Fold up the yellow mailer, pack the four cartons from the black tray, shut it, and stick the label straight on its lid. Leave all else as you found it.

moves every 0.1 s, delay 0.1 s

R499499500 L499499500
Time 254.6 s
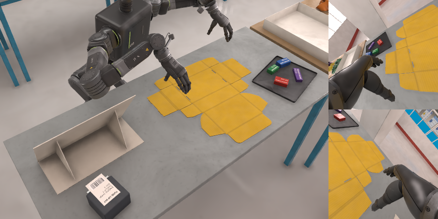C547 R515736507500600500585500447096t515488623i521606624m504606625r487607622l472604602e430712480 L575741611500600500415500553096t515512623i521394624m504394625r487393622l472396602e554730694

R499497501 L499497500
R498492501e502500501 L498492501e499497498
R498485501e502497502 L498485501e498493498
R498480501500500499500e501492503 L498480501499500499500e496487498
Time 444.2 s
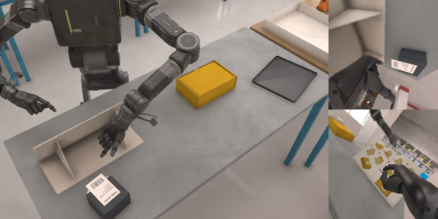C547 R369751474546587482581451469000t532578595i528610621m505540564r490538559l478538554e293716557 L448737412464531412548425454072t516513623i515394624m506456574r490460567l479461560e523681498

hold
hold
hold
hold
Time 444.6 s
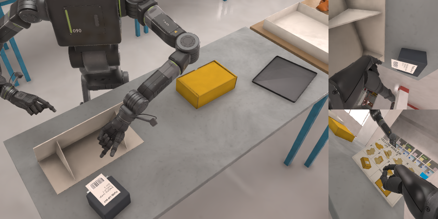C547 R369751474546587482581450469000t532578595i528610621m505540564r490538559l478538554e293716557 L447737411464532412548425454072t516513623i515394624m506456574r490460567l479461560e523681498

L501507501t500493502i500504501
L501516501t499488502i499509502
L500521501t500485501i500512501
L500521501t500490500i500514500
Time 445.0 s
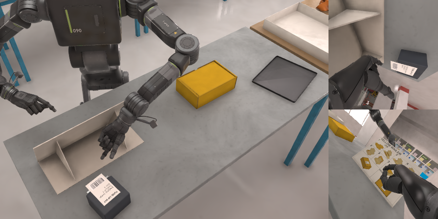C547 R369751474546587482581450469000t532578595i528610621m505540564r490538559l478538554e293716557 L447741411464531412548425454061t515505624i515401625m506456574r490460567l479461560e522683498

L501520501i500511500
L501520501i500511500
L501519501t500498498i500512500
L500518502t500492500i500512500
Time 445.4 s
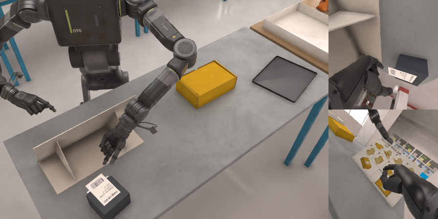C547 R369751474546587482581450469000t532578595i528610621m505540564r490538559l478538554e293716557 L447750412464532412548425454044t515496625i515418625m506456574r490460567l479461560e521688498

L499515501t500488500i500511500
L499513501t500489500i500505500
L499512501t500490500i500504500
L499511502500500501500t500491500
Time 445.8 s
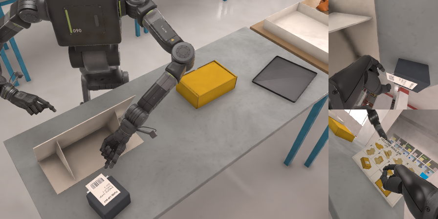C547 R369751474546587482581450469000t532578595i528610621m505540564r490538559l478538554e293716557 L447756412464531412548425454027t515485625i515429626m506457574r490460567l479461560e519692498

L498511502t500498499i500507499m500500499r500500499
L499511501t500499500i500501500m501500500
Lt500499500i500501500m500500501
Lt500491499i500506499m500500499r500500499l500500499
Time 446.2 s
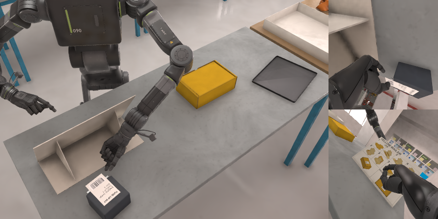C547 R369751474546587482581450469000t532578595i528610621m505540564r490538559l478538554e293716557 L446761412464531412548426454019t515479624i515433625m506457574r490460566l479461560e517695498

L501499501t500498500i500499500m499500500r500500501l500499500
Lt500499500r500500501l500500501
Lm500500501l500500501
Lt500501500
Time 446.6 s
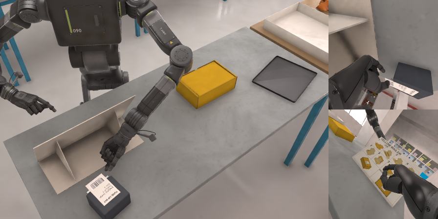C547 R369751474546587482581450469000t532578595i528610621m505540564r490538559l478538554e293716557 L446761412464531412548426454015t515475624i516433625m506457574r490460566l479461560e517695498

L500500500r500500499
L495500495
L489500489
L487499486
L489500486
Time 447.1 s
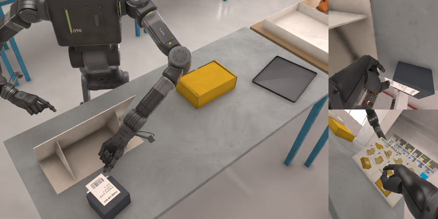C547 R369751474546587482581451469000t532578595i528610621m505540564r490538559l478538554e293716557 L444761410464531412548426454017t515476624i516431625m506457574r490460566l478461560e514696497

L490499487
L492499489
L493499489
L493499489
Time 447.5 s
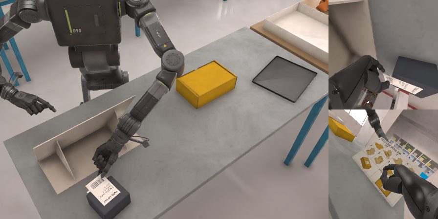C547 R369751474546587482581450469000t532578595i528610621m505540564r490538559l478538554e293716557 L439761404463531412548426453017t515476624i516431625m506457574r490460566l478461560e508698493

L493499489
L494499489
L496499493
hold
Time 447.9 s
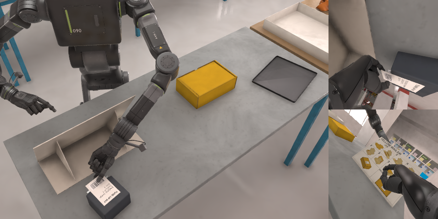C547 R369751474546587482581450469000t532578595i528610621m505540564r490538559l478538554e293716557 L436762400464531412548426453017t515476624i516431625m506457574r490460566l478461560e502699491

hold
hold
hold
hold
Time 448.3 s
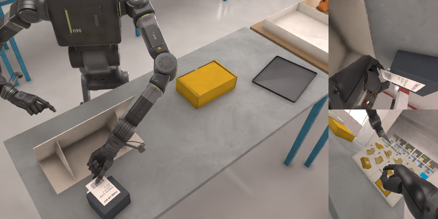C547 R369751474546587482581450469000t532578595i528610621m505540564r490538559l478538554e293716557 L436761399464531412548426453017t515476624i516431625m506457574r490460566l478461560e501699491

L501499501
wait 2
Lt500496500i500504500
hold
Lt500496500i500505500
Lt500496500i500505500
Li500505500
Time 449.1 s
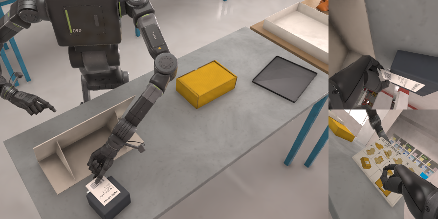C547 R369751474546587482581450469000t532578595i528610621m505540564r490538559l478538554e293716557 L436761399464531412548426454011t515472624i516435625m506457574r490460566l478461560e502699491

Lt500497500i500505500
Lt499497500i500505500
Lt499496500i500505500
Lt500496500i501506500
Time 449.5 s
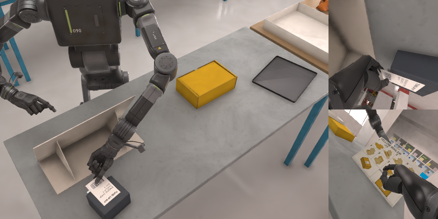C547 R369751474546587482581450469000t532578595i528610621m505540564r490538559l478538554e293716557 L436761399464531412548426454004t515468624i516441626m506457574r490460566l478461560e502699491

Lt500496500i501506500
Lt500496500
Lt500496500i500503499
Lt500496500
